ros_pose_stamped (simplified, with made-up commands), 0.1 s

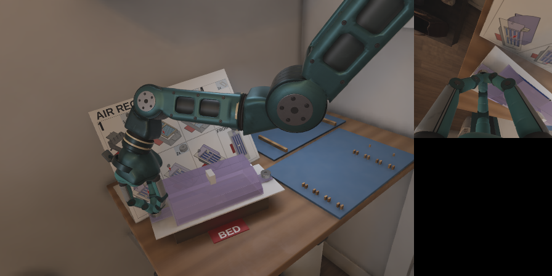R 366 400 87, 0 -5 -100, 12 -99 5, 0, tips 0 -6 153, 6 3 153, -6 4 152. Base. Camera -157 422 525, 83 -27 -49, -37 -92 -12
pose: {position: {x: 0.3661, y: 0.4001, z: 0.0868}, orientation: {x: 0.998, y: 0.060, z: -0.002, w: 0.027}}
gripper: {position: 0.0000}
thumb: {thumb_x: 0.0000, thumb_y: -0.0060, thumb_z: 0.1527}
index: {index_x: 0.0057, index_y: 0.0033, index_z: 0.1530}
middle: {middle_x: -0.0061, middle_y: 0.0035, middle_z: 0.1524}
base: {forward: 0.0000, left: 0.0000, turn_left: 0.000}

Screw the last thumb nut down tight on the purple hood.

pose: {position: {x: 0.3654, y: 0.3983, z: 0.0777}, orientation: {x: 0.991, y: -0.131, z: 0.004, w: 0.029}}
gripper: {position: 0.0439}
thumb: {thumb_x: 0.0000, thumb_y: 0.0241, thumb_z: 0.1311}
index: {index_x: -0.0300, index_y: -0.0175, index_z: 0.1183}
middle: {middle_x: 0.0280, middle_y: -0.0159, middle_z: 0.1200}
base: {forward: 0.0002, left: 0.0000, turn_left: 0.000}
